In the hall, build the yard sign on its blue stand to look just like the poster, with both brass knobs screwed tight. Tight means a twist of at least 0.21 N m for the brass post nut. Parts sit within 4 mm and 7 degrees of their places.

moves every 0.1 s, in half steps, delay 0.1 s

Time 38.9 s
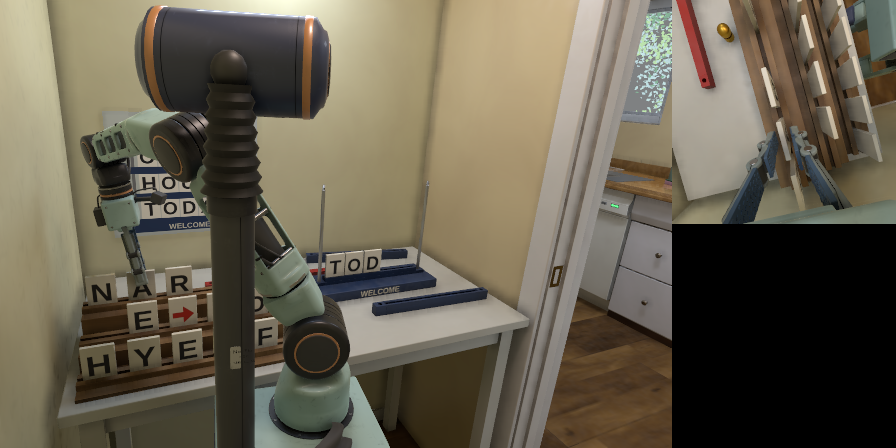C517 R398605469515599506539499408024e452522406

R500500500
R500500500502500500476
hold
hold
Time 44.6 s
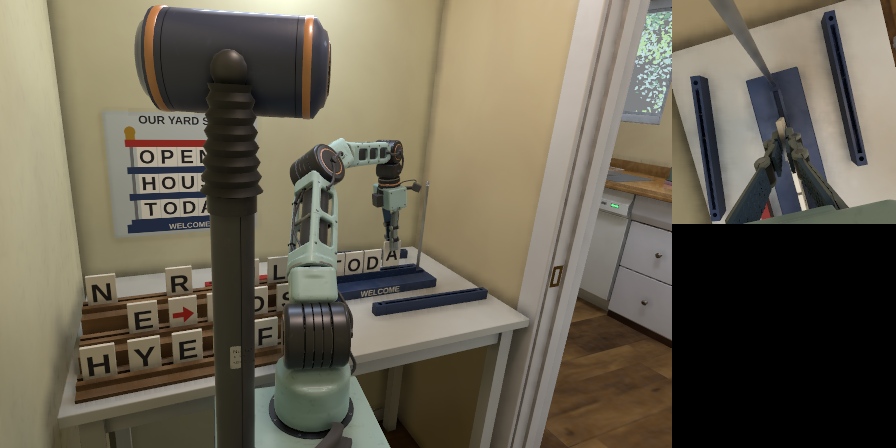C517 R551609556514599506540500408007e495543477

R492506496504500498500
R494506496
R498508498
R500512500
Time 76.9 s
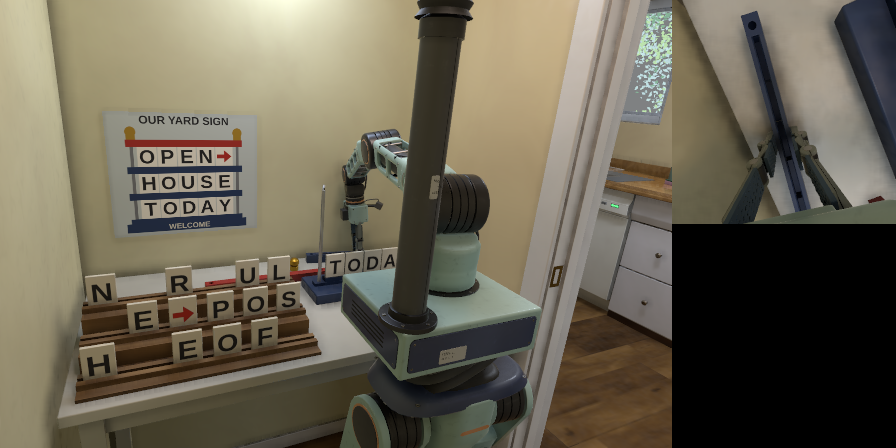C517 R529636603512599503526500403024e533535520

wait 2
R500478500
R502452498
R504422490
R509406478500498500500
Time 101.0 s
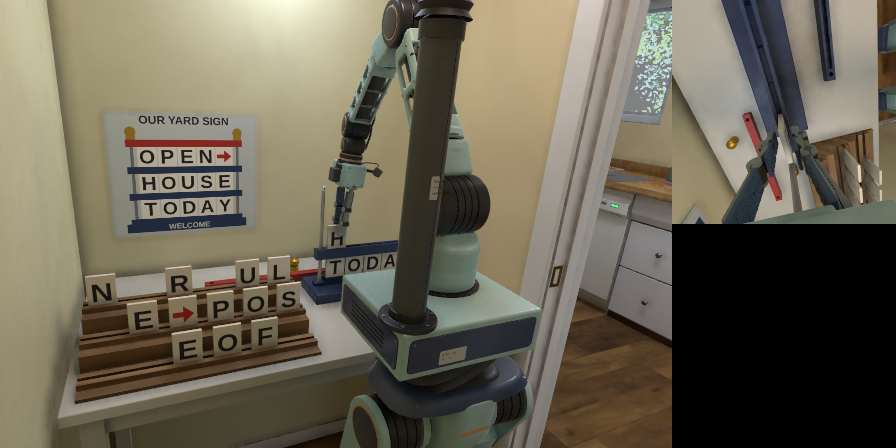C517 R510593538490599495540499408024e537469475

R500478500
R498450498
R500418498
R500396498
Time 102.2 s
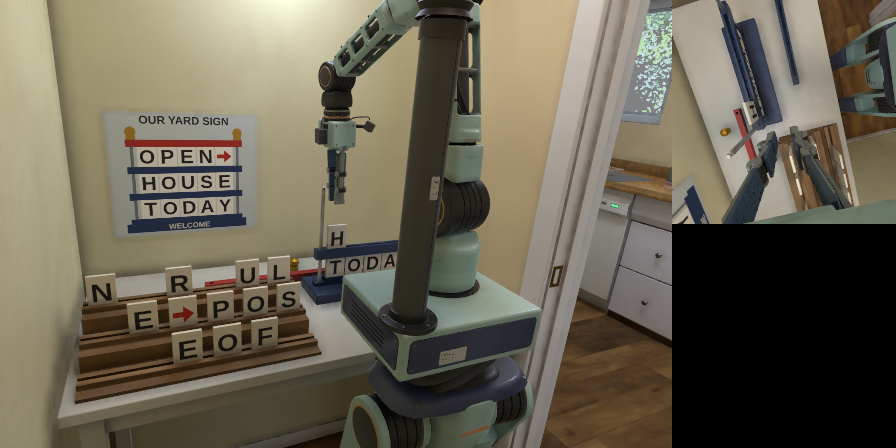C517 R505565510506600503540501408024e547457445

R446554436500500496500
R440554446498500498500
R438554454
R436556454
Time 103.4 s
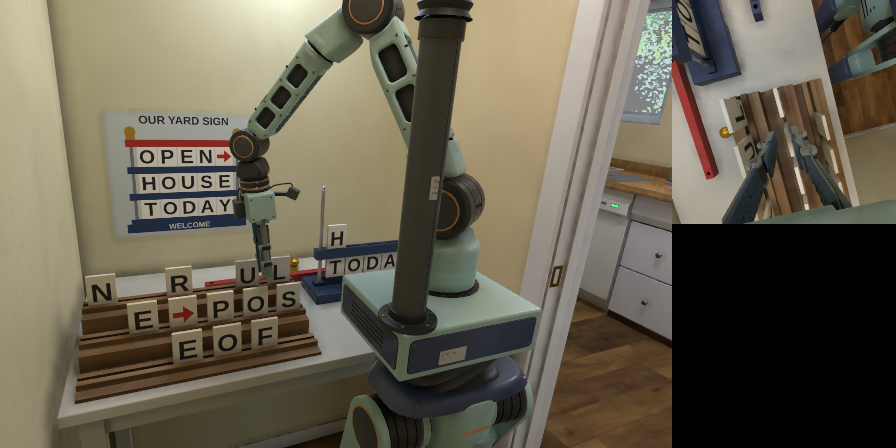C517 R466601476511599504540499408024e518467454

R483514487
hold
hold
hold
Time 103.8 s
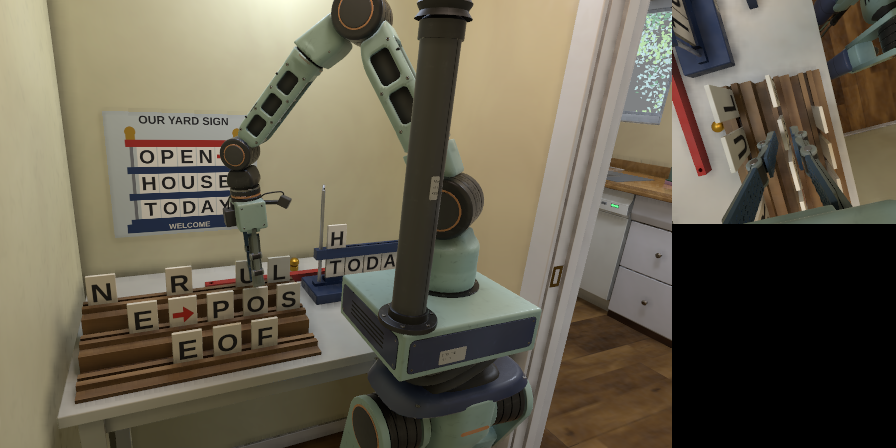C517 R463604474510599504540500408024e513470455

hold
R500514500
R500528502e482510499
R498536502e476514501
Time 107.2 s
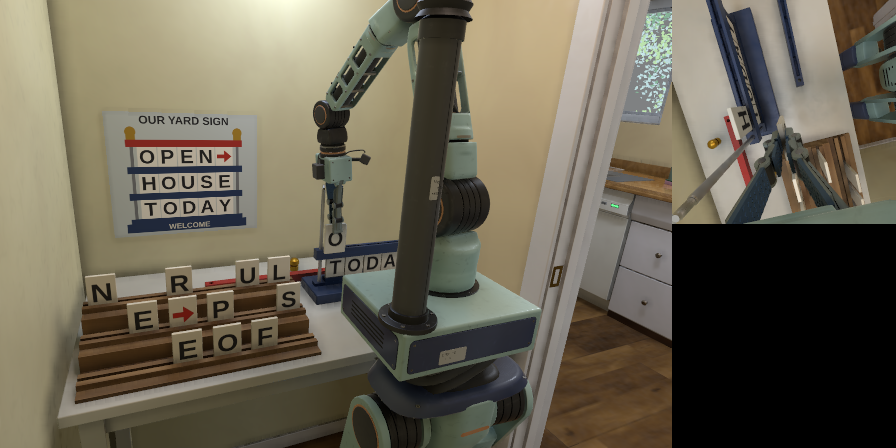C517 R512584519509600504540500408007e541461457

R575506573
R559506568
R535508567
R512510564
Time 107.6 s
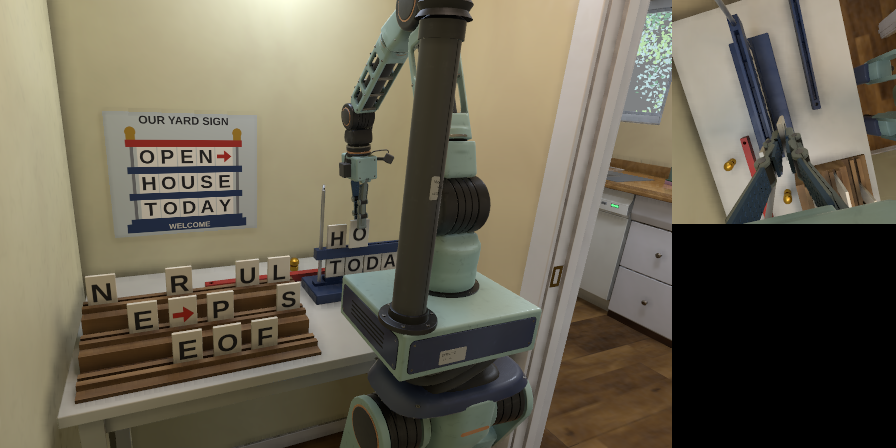C517 R524585533509600504540500408007e542462463

R496510554502500498500
R490506540
R491502522
hold
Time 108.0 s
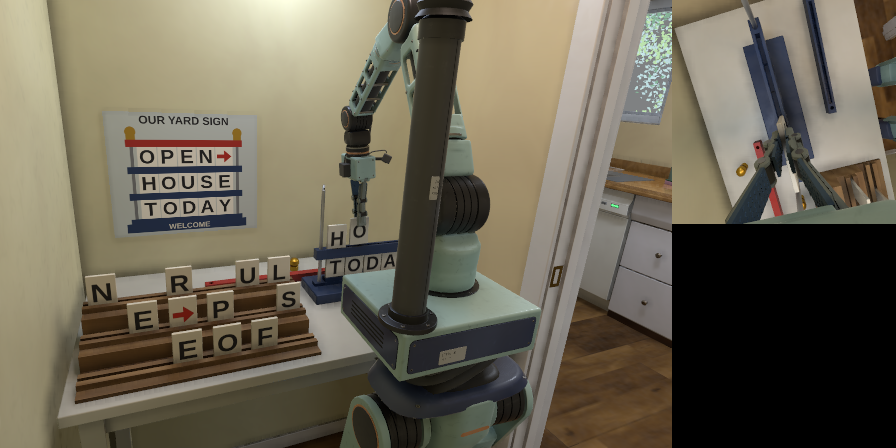C517 R524587544510599504540500408007e539467472

hold
hold
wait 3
R498502500
R494506498498500500500
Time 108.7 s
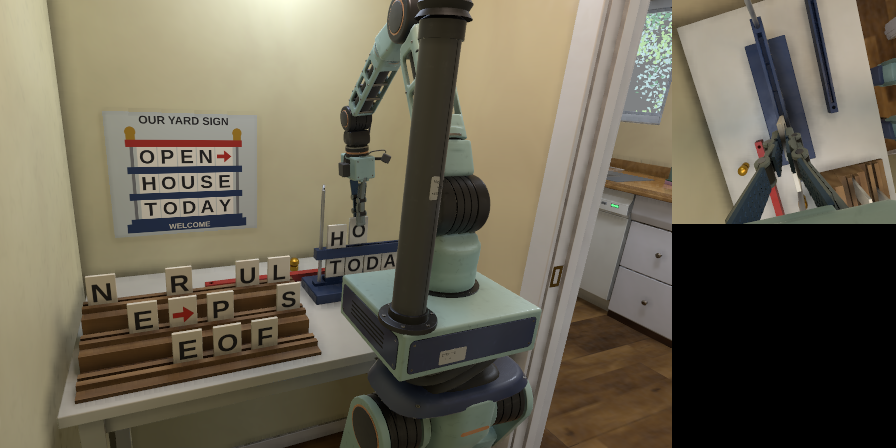C517 R523587544510599505540500408007e539467473

R492506496498500502500
R492506496
R496508498e490502502
R498510500
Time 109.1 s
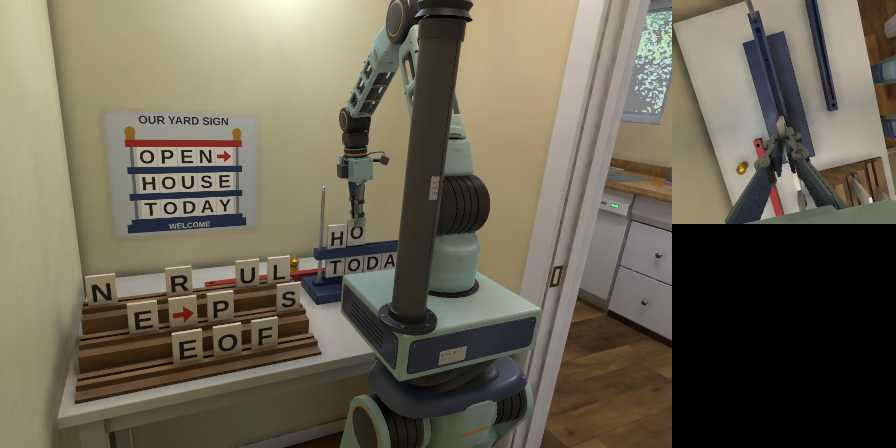C517 R522588543509600504540500408007e539467473

R498510500
R500510500
R500512500
R500512500
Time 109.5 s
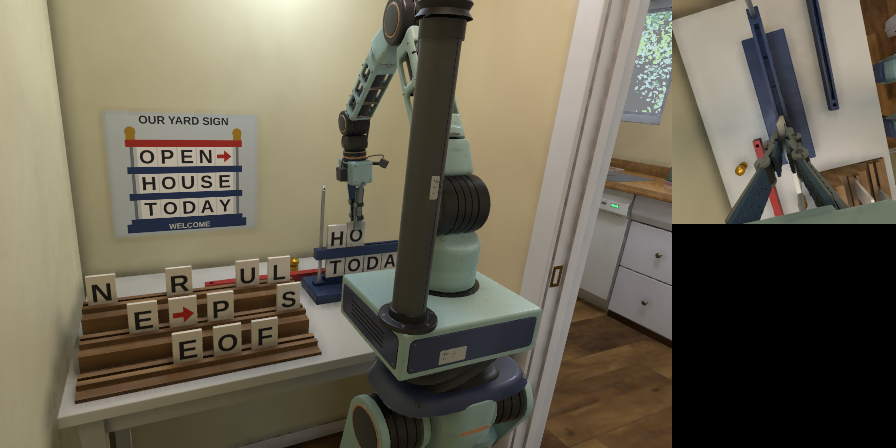C517 R522591543509600504540500408007e537468474

R500510500
R500500500
hold
hold
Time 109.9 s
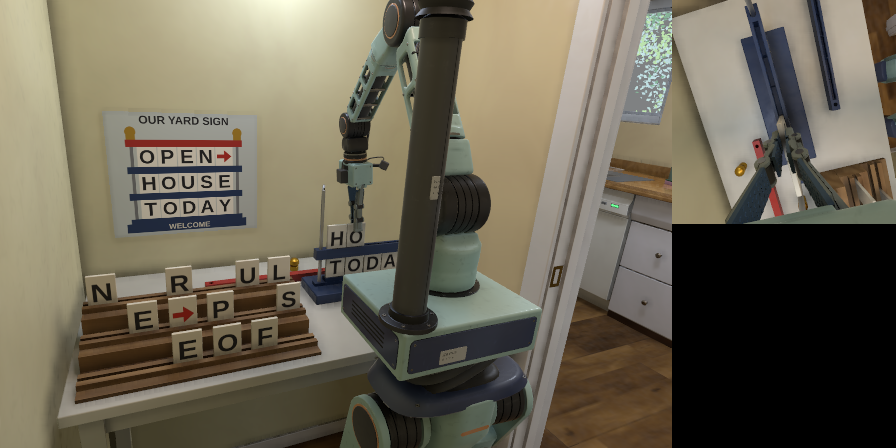C517 R522592543509600504540500408007e537468475

hold
hold
hold
R500500500500500500517
hold
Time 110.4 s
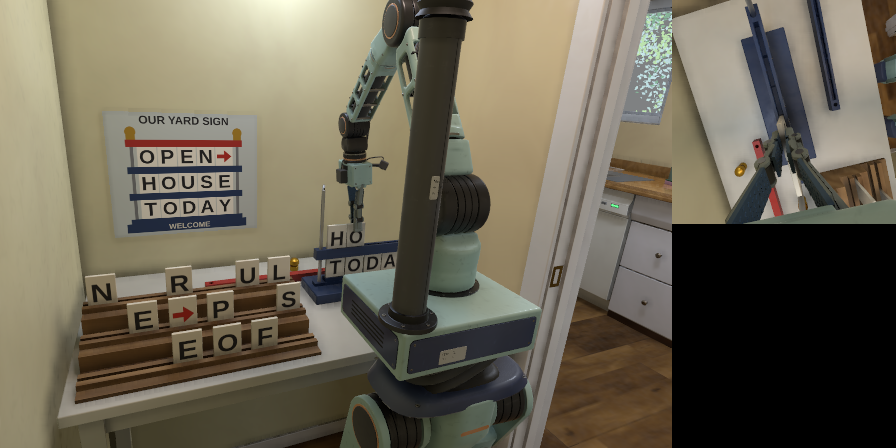C517 R522592543509600504540500408007e537468475

hold
hold
hold
hold
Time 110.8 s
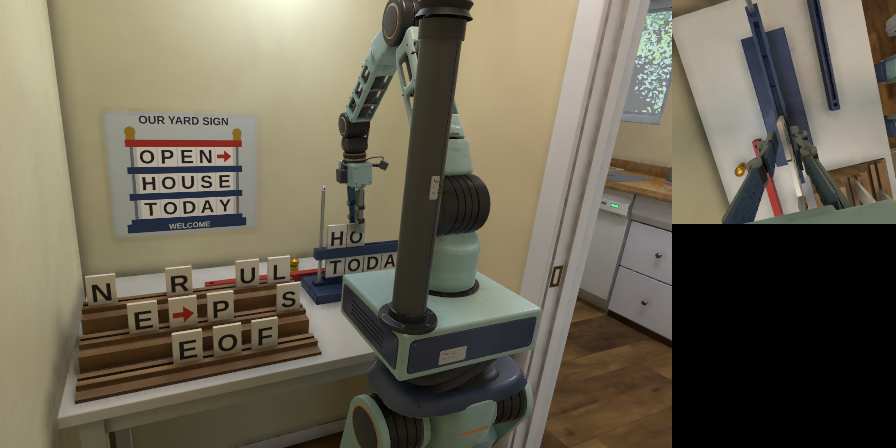C517 R522592543509600504540500408024e537468475

R500478500
R498452498
R494426492
R487414478
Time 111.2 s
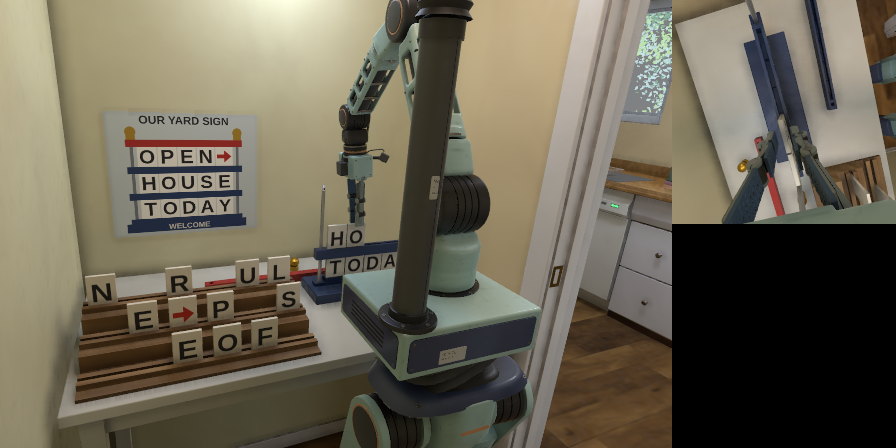C517 R521584543509600504540500408024e538467472

R468432449
R449460420
R440484404
R440496402
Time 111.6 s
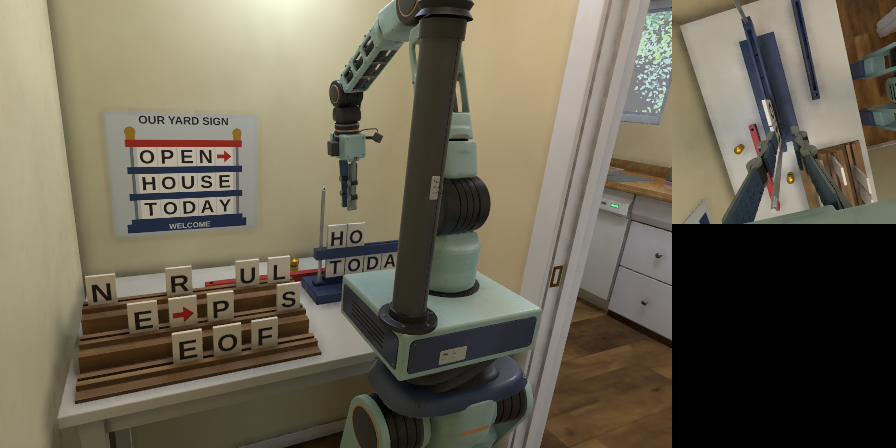C517 R513572530509600504540501408024e542461459

R436502402498500498500
R434506406
R429512419
R428520439
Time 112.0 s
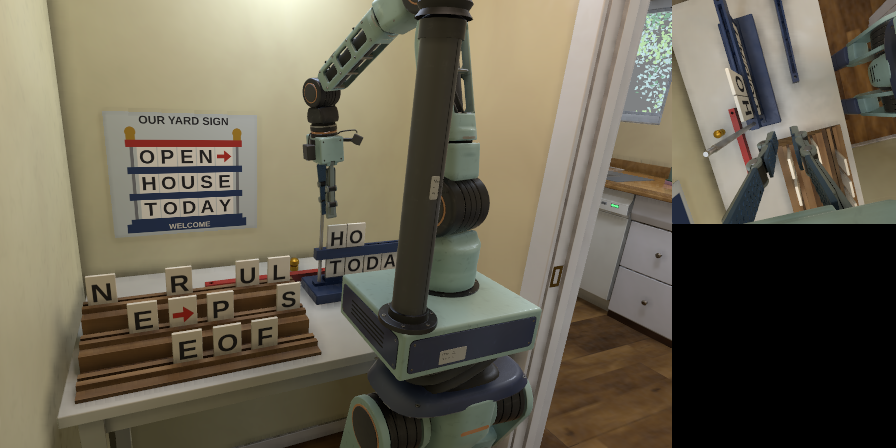C517 R497573506510599505540500408024e542458448

R424530459
R421538473
R419542481
R421542485
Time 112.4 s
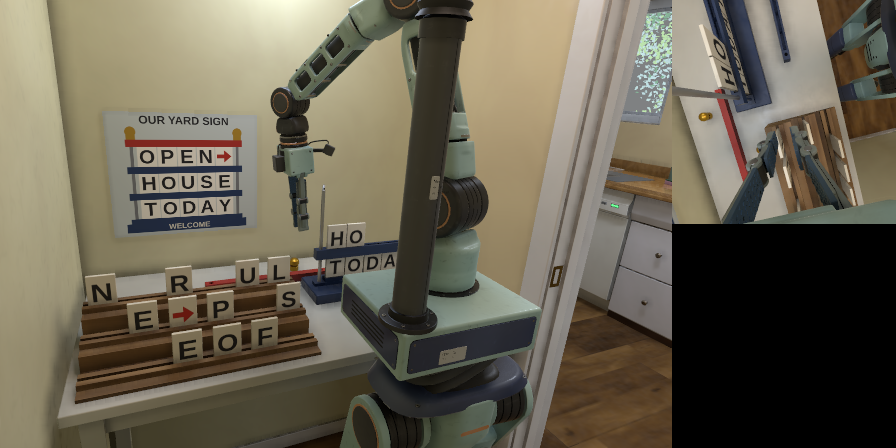C517 R483579500511599504540499408024e535460452

R419542485
R421540485
R423540487
R425538487
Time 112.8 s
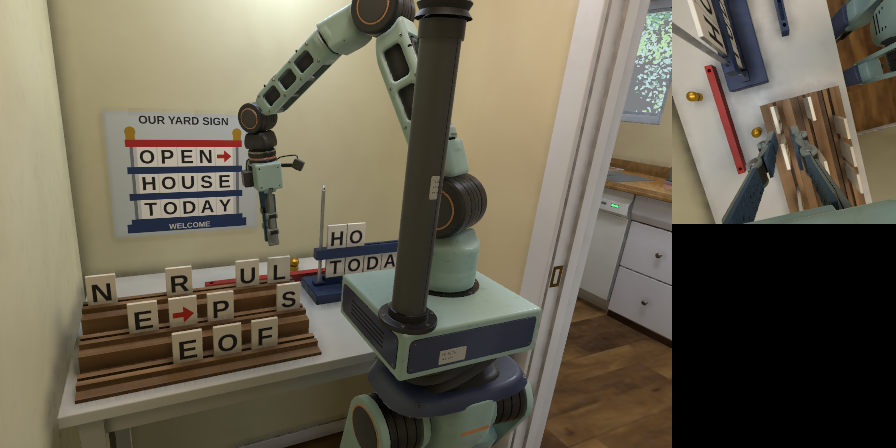C517 R465588496510599503540499408024e522466459

R442530490
R462520493
R482510497
hold
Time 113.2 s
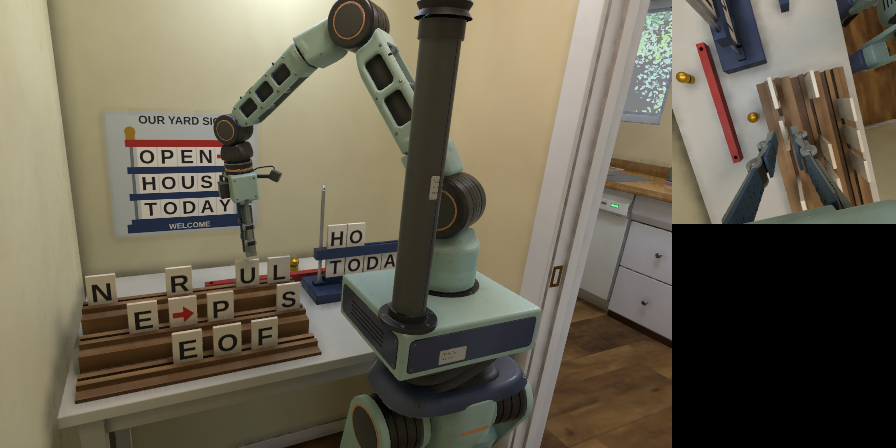C517 R454594494510599503540499408024e511473462

R500498500
R500498500
hold
hold
R500514500502500500500
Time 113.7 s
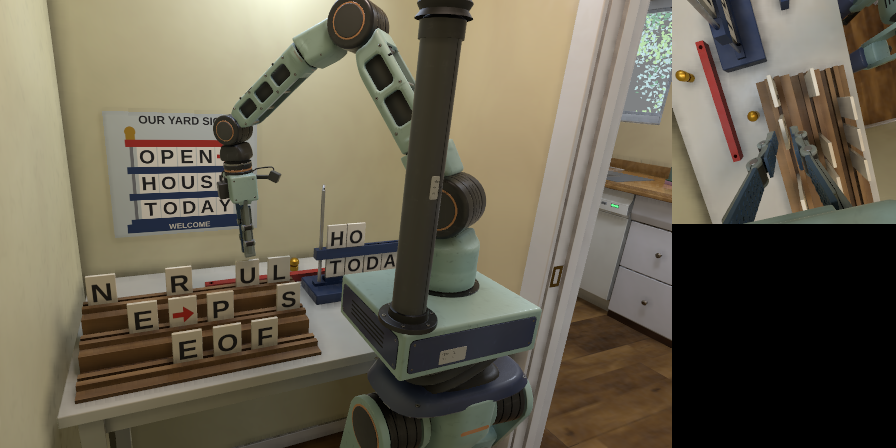C517 R454594494510599503540499408024e512473462

R500528500
R500536500
R500538500
R500534498
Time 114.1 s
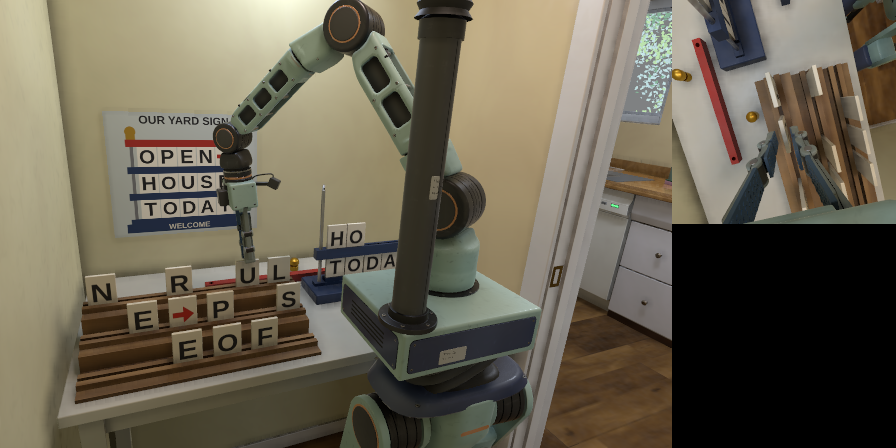C517 R454599494510599504540500408024e509475463

R498526498
R500514500
hold
R500500500
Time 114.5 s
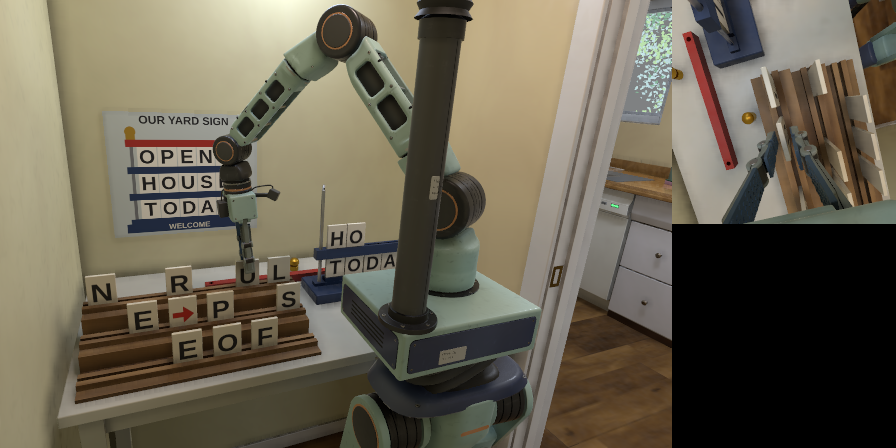C517 R454605494510599504540500408024e507477465

R500500500500500500476
hold
hold
hold
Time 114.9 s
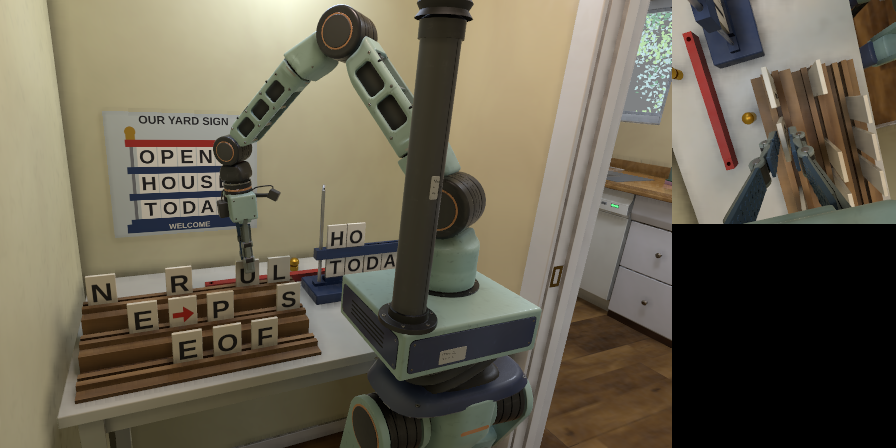C517 R454605494510599504540500408013e507477465

hold
hold
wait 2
R500476500
R498448500
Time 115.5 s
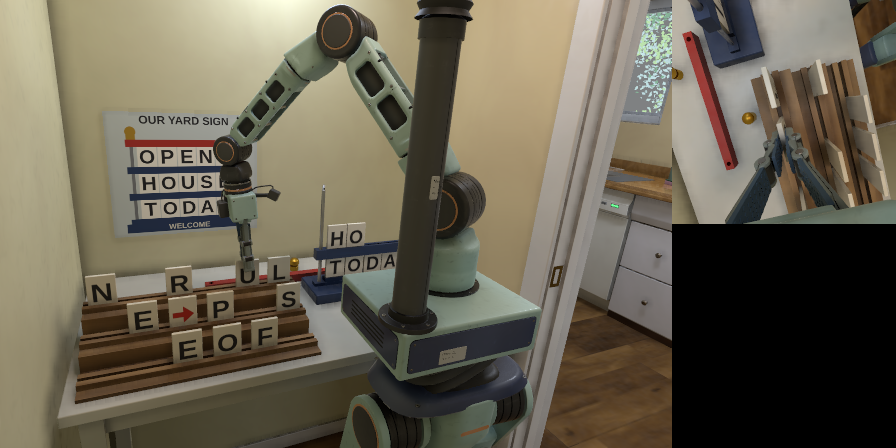C517 R454605494510599504540500408007e508476464

R500416500
R504396502
R522392511500500500500
R545404524
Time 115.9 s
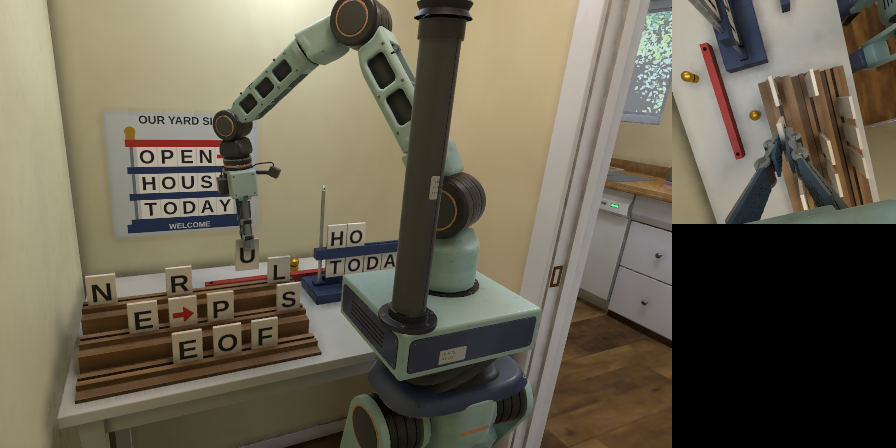C517 R454588494509599504540500408007e514471461

R575442537
R600480550
R610502556
R610510556
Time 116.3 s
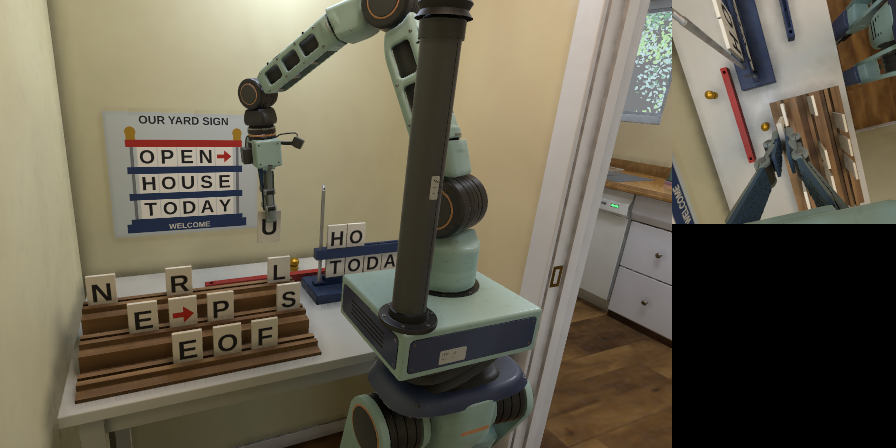C517 R469575502509600505540501408007e528464457

R608512554
R610512554
R610512554
R608512554
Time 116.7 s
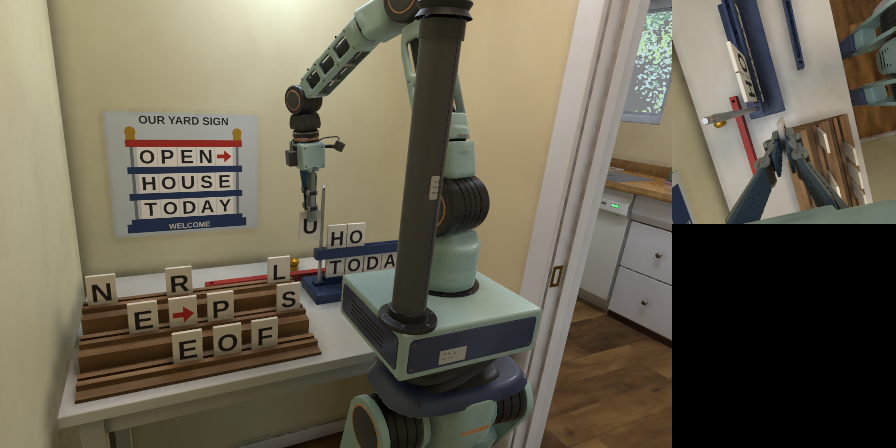C517 R496577516509600504540500408007e539461457

R608512554
R608510554e514500511
R610510554
R604512552
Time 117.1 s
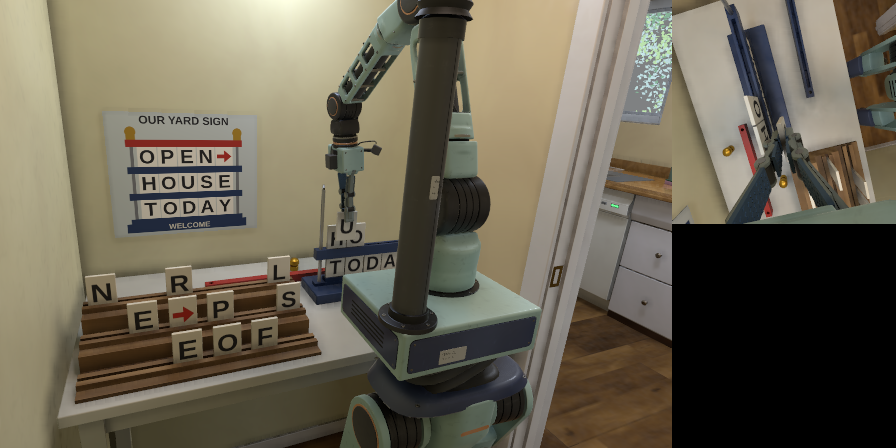C517 R520580528509600504540500408007e543461460

R588514551
R568514551
R538518553
R514522554
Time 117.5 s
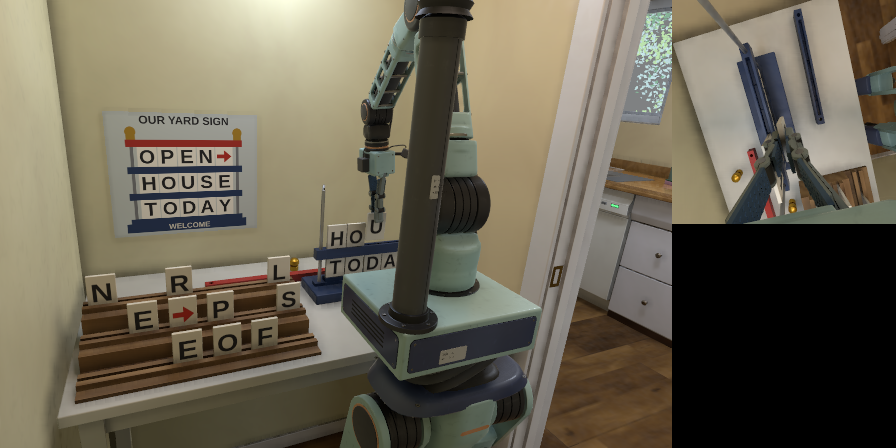C517 R538583540509600504540500408007e545463468

R498522548
R489516536
R491508520
hold
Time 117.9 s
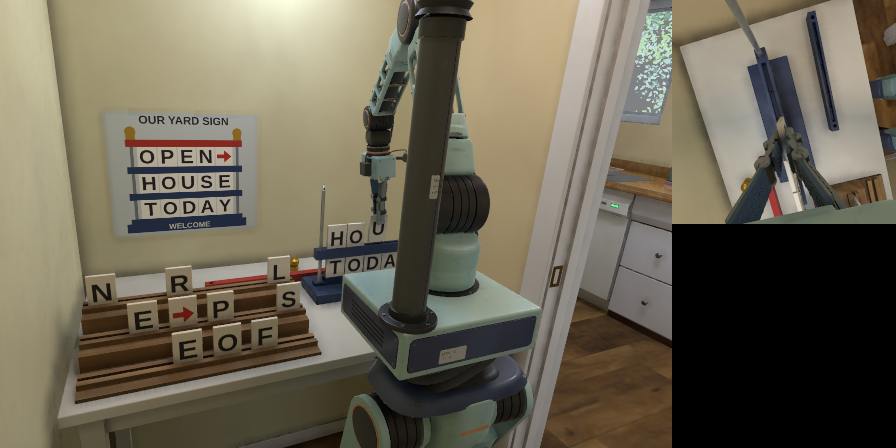C517 R538587549510599504540500408007e543467475

hold
hold
hold
hold
hold
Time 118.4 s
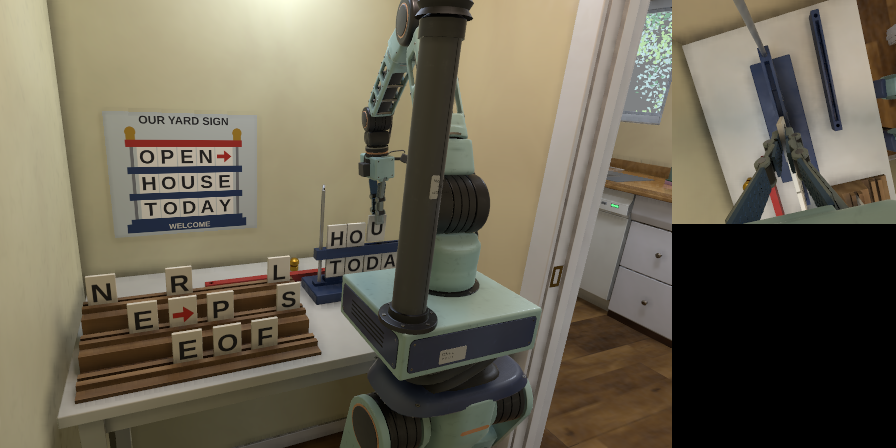C517 R537587550509599505540501408007e543467475

R498502500
R494504500
R492508500
R496510500
R500510500
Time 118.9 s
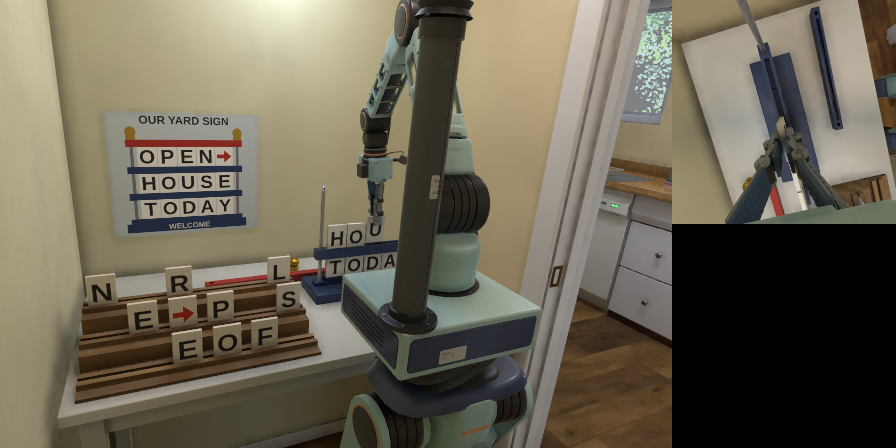C517 R536589550510599505540501408007e542468476

R500510500
R500510500
R500510500
R500510500
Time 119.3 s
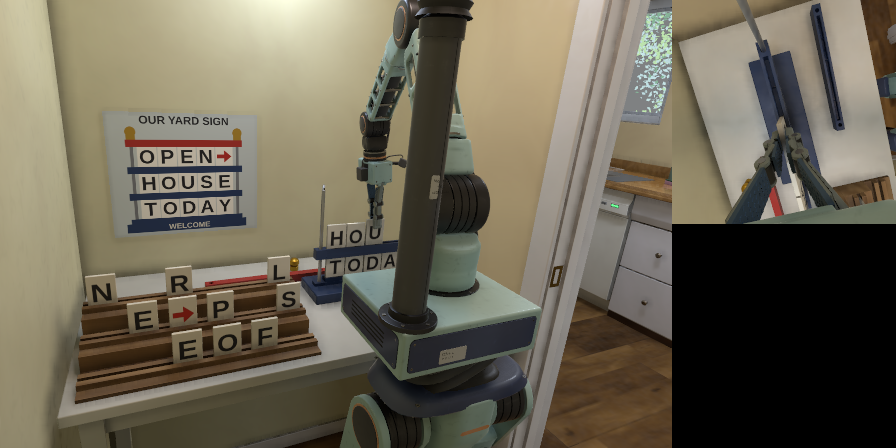C517 R536591550509599505540501408007e542469477

R500510500
R500510500
hold
R500504498
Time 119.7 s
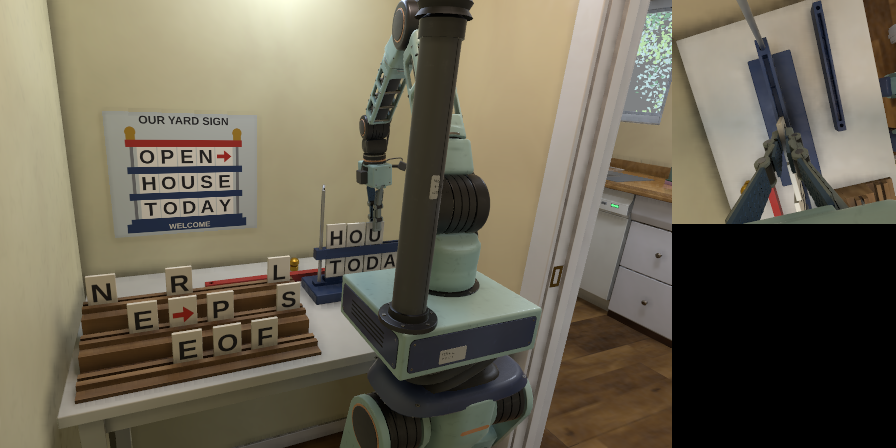C517 R536593550510599505540501408007e542469478

hold
hold
R500504500
R500500500500500500500
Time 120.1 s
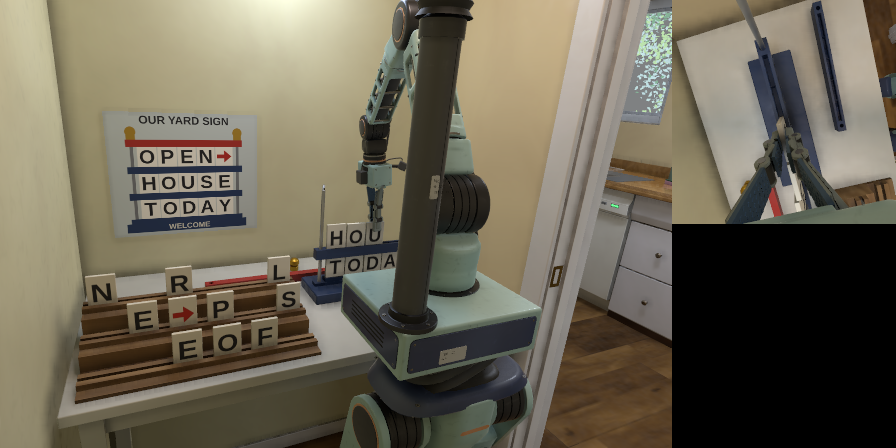C517 R536593550510599505540501408007e542469478

hold
hold
hold
R500500500500500500517
hold
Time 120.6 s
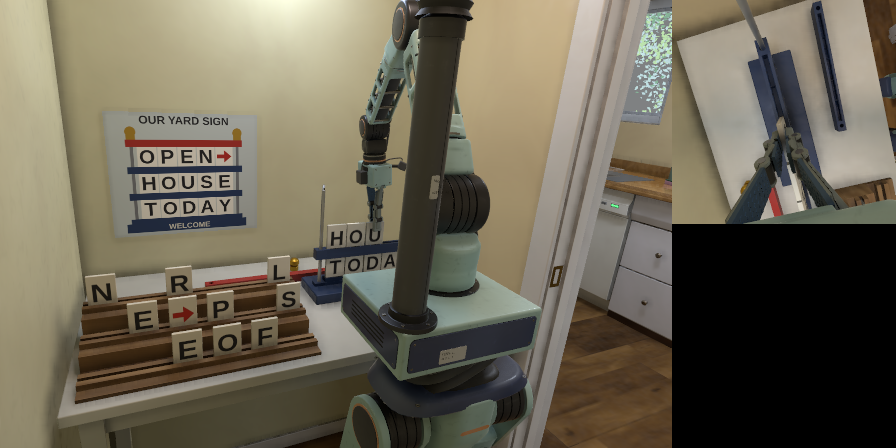C517 R536593550510599505540501408007e542469478

hold
hold
hold
hold
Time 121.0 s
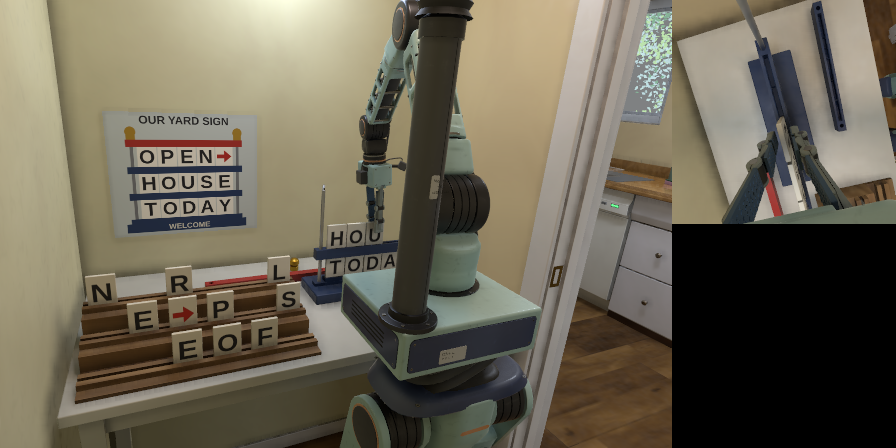C517 R536593550510599505540501408024e542469478

hold
hold
R500478500498500500500
R498452498
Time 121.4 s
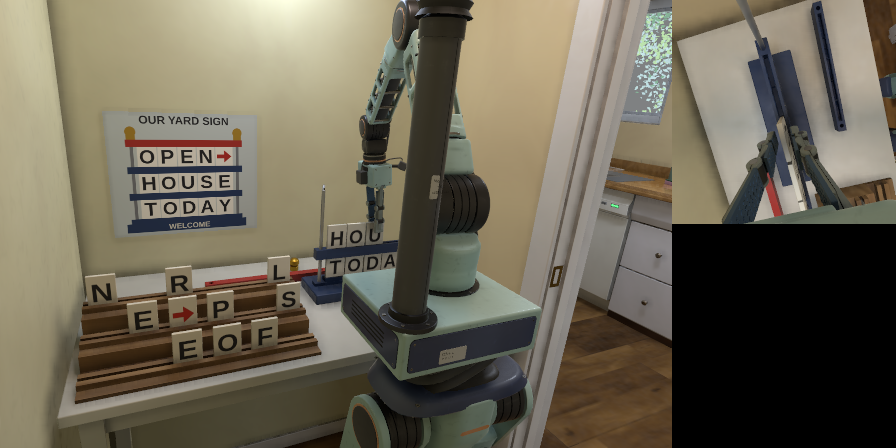C517 R536591550510599504540500408024e542469477

R487426486
R473418467
R450456440
R431508417
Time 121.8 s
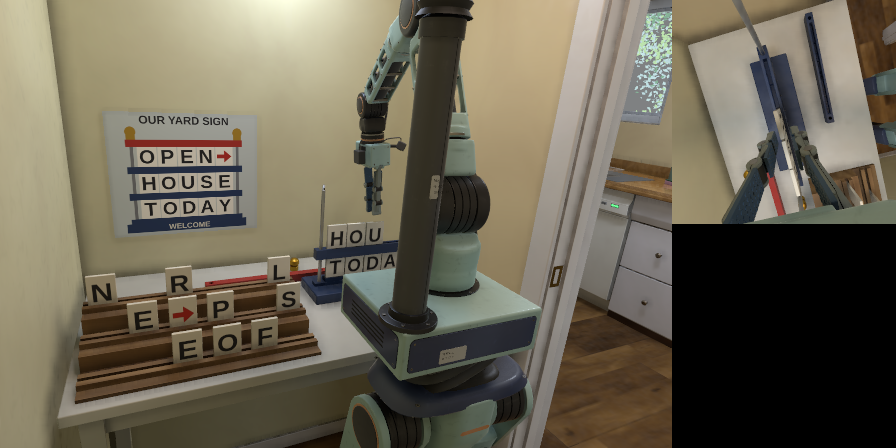C517 R532577544509599505540501408024e544464469

R422534409
R422538409
R422540409
R422540407
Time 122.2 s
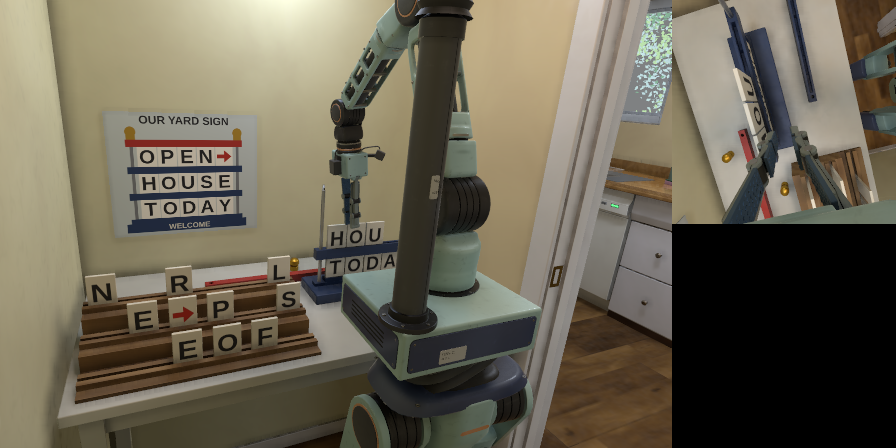C517 R515584524510599505540500408024e541461460

R424538409498500502500
R425538411
R429536417
R437532426
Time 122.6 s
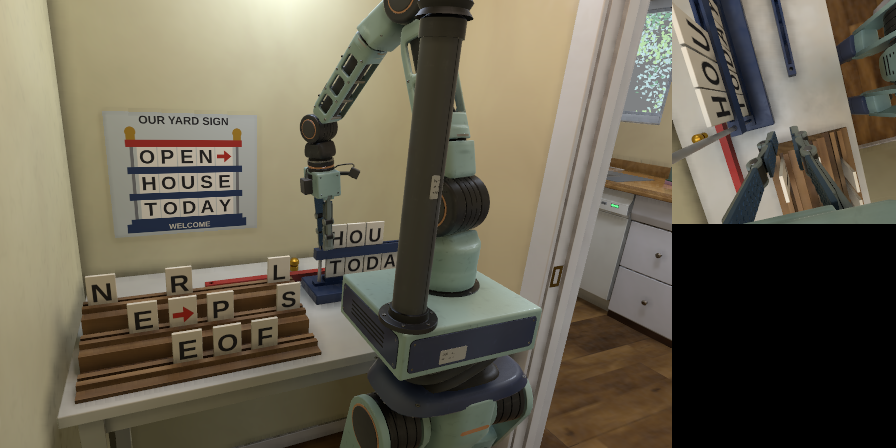C517 R499593504510599504540500408024e536461456

R448530438
R456526448
R460524451
R462526453
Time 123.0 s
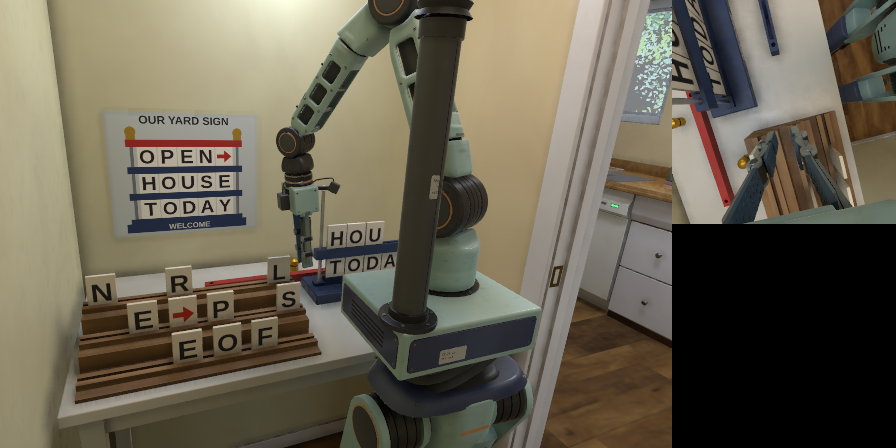C517 R487599489510599504540500408024e528463455

R464524459
R473516471
R485508483
hold
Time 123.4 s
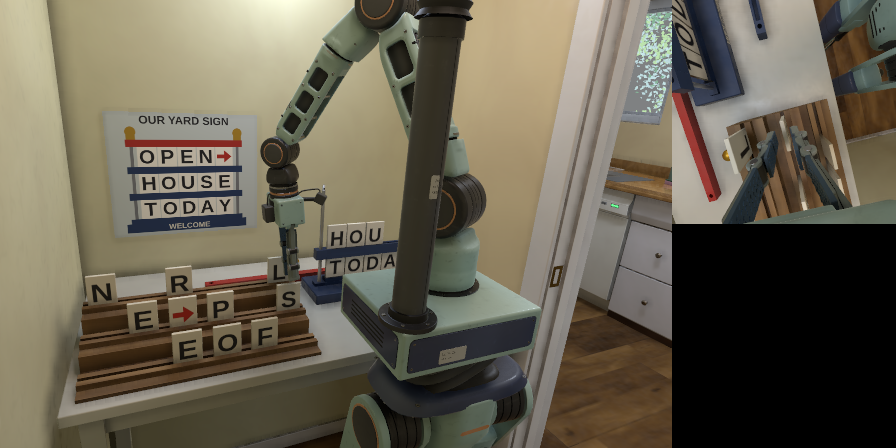C517 R481603483510599504540500408024e523465455

hold
hold
hold
R498514500
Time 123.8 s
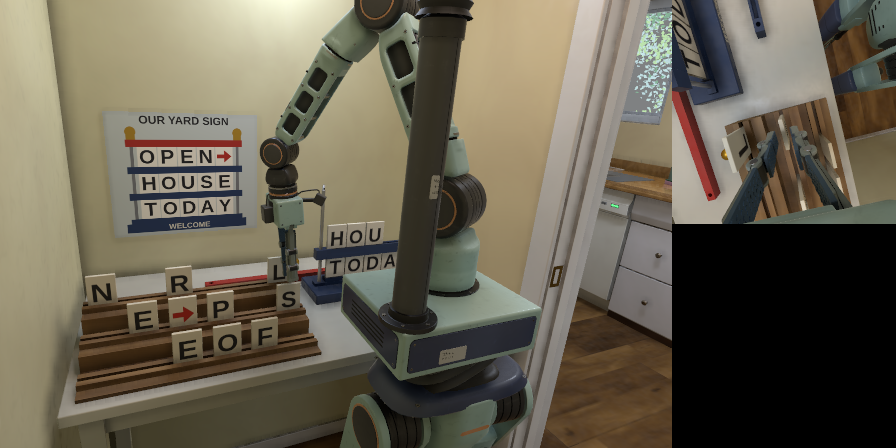C517 R481603482509600504540500408024e523465455

R498528500
R498538500
R500538500
R500534500500502500500
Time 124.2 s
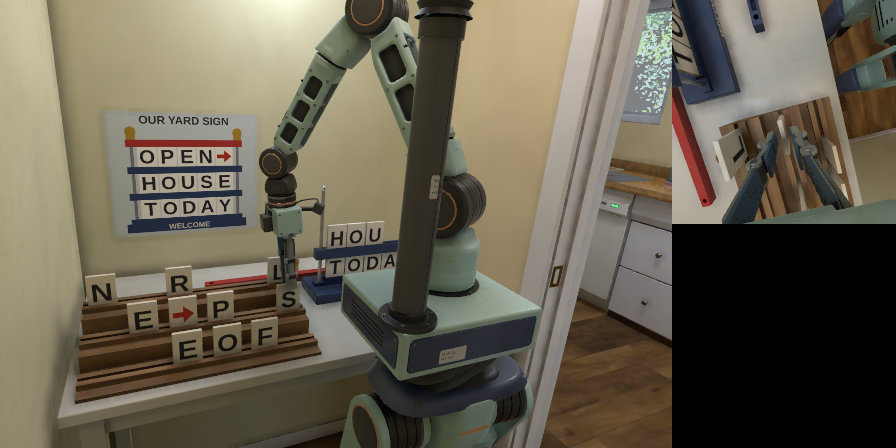C517 R481611482509599504540500408024e518468459

R500524500
R500512500500500500500
R500504500
hold
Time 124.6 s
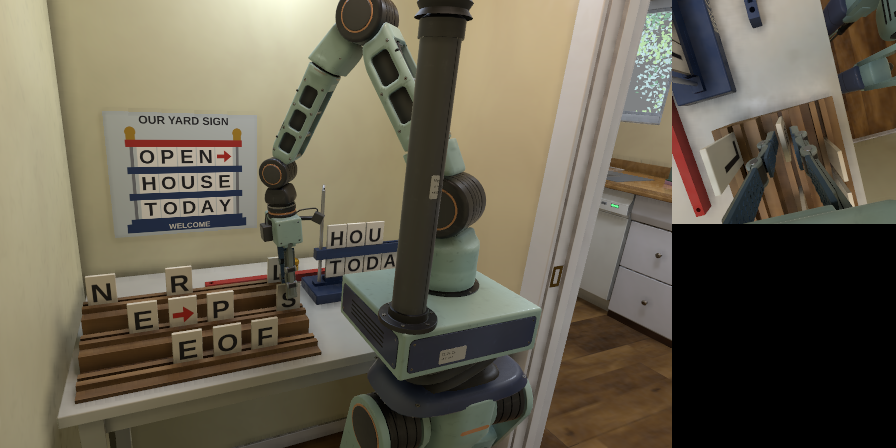C517 R481614482510599503539499408024e515470460

R500500500500500500476
hold
hold
hold
hold
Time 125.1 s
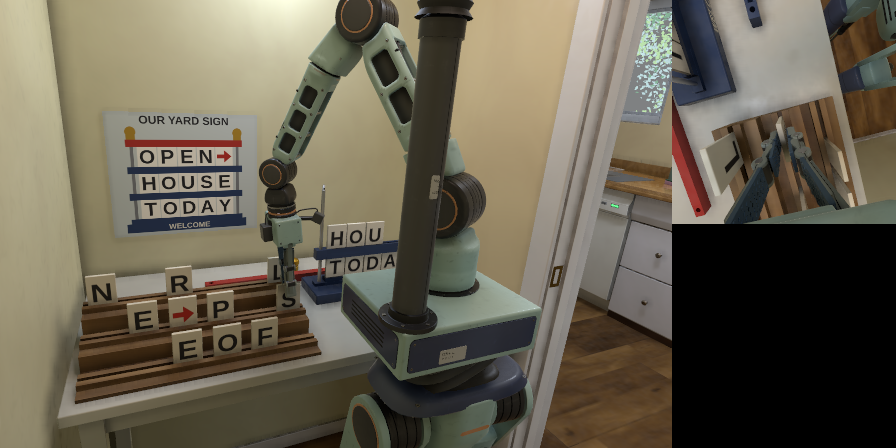C517 R481614482510599503539499408007e515470460

hold
hold
hold
R500476500
R502452504
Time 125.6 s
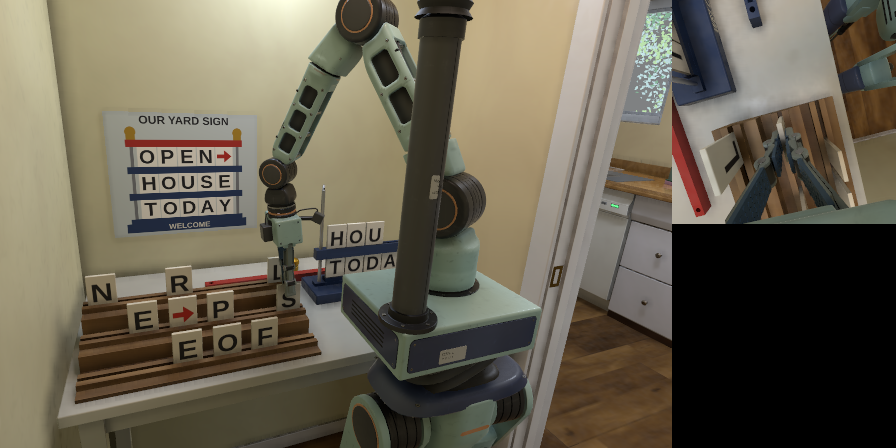C517 R481614482510599503539499408007e515470460

R523438519
R548438540
R572454559
R587474571
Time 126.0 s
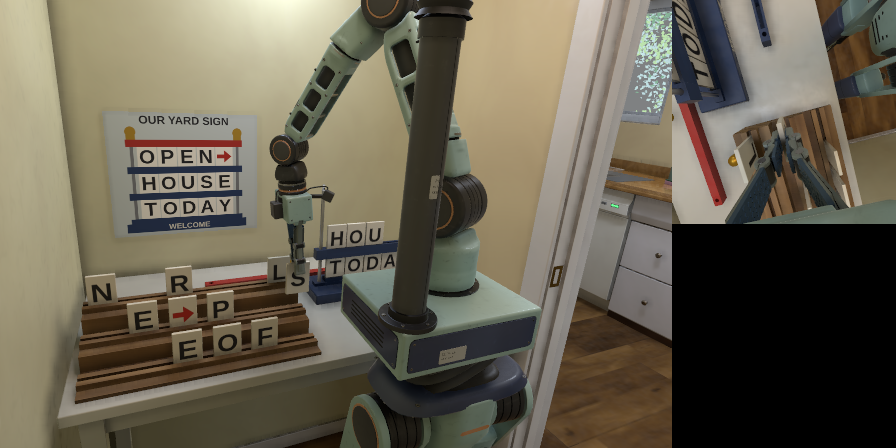C517 R487601489509600504539500408007e526464456

R591484575
R593486575
R591486573
R591484577
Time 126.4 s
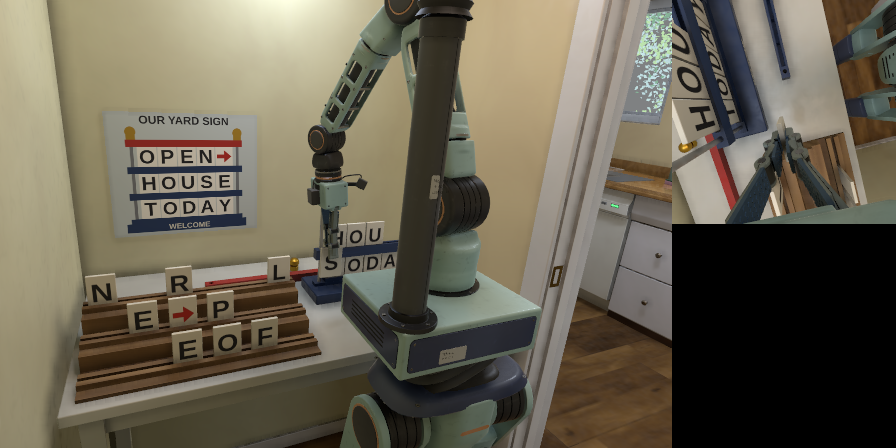C517 R508597505509600503539499408007e537461458

R591482577e520500511
R593484577
R591484575
R591484577
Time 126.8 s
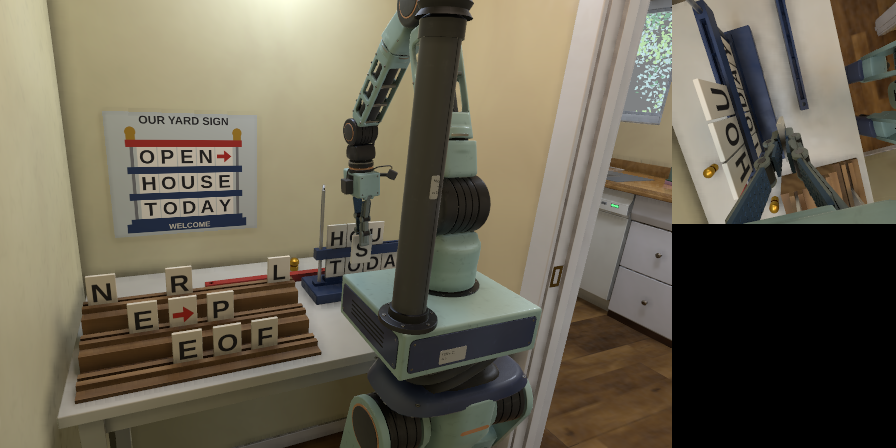C517 R530593524509600503539499408007e544462463

R591484577
R589486575
R575486569
R556488562
